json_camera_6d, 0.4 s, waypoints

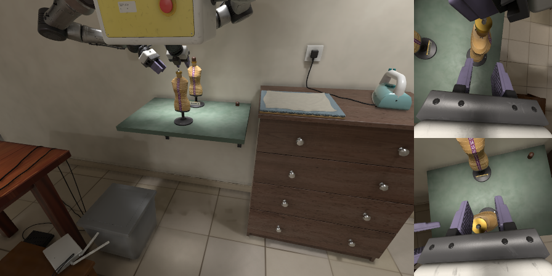R -121 -378 1034, 20 23 95, 97 11 -23, 41. L -235 -352 1042, 71 67 20, -25 51 -82, 35. Base. Camera 1340, -3 -86 -51
{"right": {"position": [-0.121, -0.378, 1.034], "rotation": [0.155, -0.967, 0.203, 0.967, 0.107, -0.230], "gripper": 0.041}, "left": {"position": [-0.235, -0.352, 1.042], "rotation": [0.654, -0.536, -0.534, -0.253, 0.510, -0.822], "gripper": 0.035}, "base": [0.000, 0.000, 0.000]}

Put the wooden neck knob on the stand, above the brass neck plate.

{"right": {"position": [0.010, -0.360, 1.126], "rotation": [0.260, -0.937, 0.234, 0.926, 0.174, -0.335], "gripper": 0.041}, "left": {"position": [-0.235, -0.352, 1.042], "rotation": [0.654, -0.536, -0.534, -0.253, 0.510, -0.822], "gripper": 0.035}, "base": [0.000, 0.000, 0.000]}
